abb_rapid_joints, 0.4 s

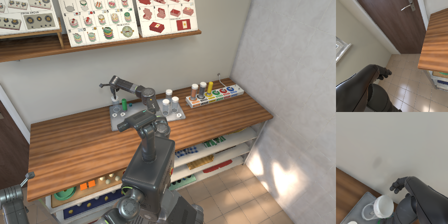R joints 97 59 -97 48 67 -62 47, 574 -647 1002, 0 0 -100, 62 -78 0, 70, tips 15 4 125, 24 89 125, 6 90 125, -10 40 66, -22 39 59. L joints 118 66 -101 103 81 -71 38, 511 339 1109, 0 0 -100, -100 0 0, 96, tips 15 12 123, 21 -106 124, 4 -106 125, -13 -107 122, -28 -104 102. Torso joints 305. Base. Camera -216 516 2064, 20 -71 -68, -95 -30 4
T_ROB_R: MoveAbsJ [96.8,59.2,-97.0,48.1,67.4,-62.2,47.1], vmax, fine, tool0;
T_ROB_R: g_MoveTo 70.1;
T_ROB_R: Set_thumb [15.4,4.4,124.6];
T_ROB_R: Set_index [23.9,89.1,125.0];
T_ROB_R: Set_middle [6.1,89.9,125.0];
T_ROB_R: Set_ring [-9.8,40.1,66.1];
T_ROB_R: Set_little [-21.5,38.7,59.5];
T_ROB_L: MoveAbsJ [117.6,66.3,-100.9,102.7,80.6,-70.5,38.4], vmax, fine, tool0;
T_ROB_L: g_MoveTo 96.0;
T_ROB_L: Set_thumb [15.1,12.0,123.1];
T_ROB_L: Set_index [21.1,-105.7,124.2];
T_ROB_L: Set_middle [4.0,-106.2,125.3];
T_ROB_L: Set_ring [-12.5,-106.9,121.5];
T_ROB_L: Set_little [-28.1,-104.4,102.2];
Set_torso [305.3];
Set_base [0.0,0.0,0.0];

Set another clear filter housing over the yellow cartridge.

T_ROB_R: MoveAbsJ [94.0,59.2,-96.8,48.1,67.2,-59.9,48.4], vmax, fine, tool0;
T_ROB_R: g_MoveTo 70.2;
T_ROB_R: Set_thumb [15.8,3.7,123.8];
T_ROB_R: Set_ring [-9.8,40.1,66.2];
T_ROB_R: Set_little [-21.3,38.7,59.5];
